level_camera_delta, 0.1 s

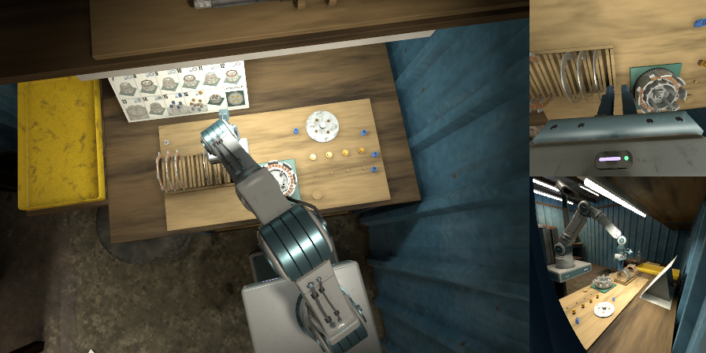R -90 981 242, 7 100 2, 99 -7 15, 12. Base. Camera 1128, 0 98 19, 100 0 0

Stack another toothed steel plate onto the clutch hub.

R498499505498502507500 B500500500
